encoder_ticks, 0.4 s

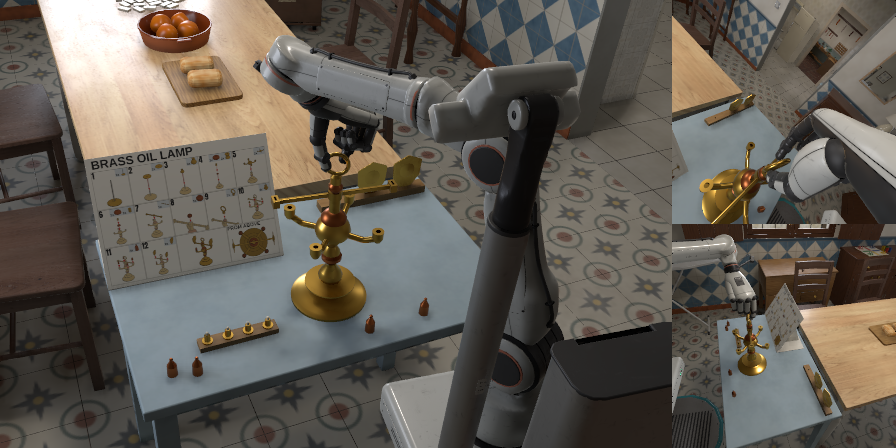R joints -36 10 87 -74 114 66, 547 181 1127, 0 -2 -100, 39 -92 2, 7, tips 30 44 177, 30 88 178, 8 57 91, -14 54 84, -30 53 77. Torso joints 462. Camera -686 578 1975, 75 -24 -62, -27 -96 5
1641,2160,3033,1203,3343,2800,7,30,44,177,30,88,178,8,57,91,-14,54,84,-30,53,77,462

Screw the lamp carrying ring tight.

1646,2112,3087,1254,3226,2768,7,33,44,177,30,88,179,8,57,91,-14,54,84,-29,54,78,462
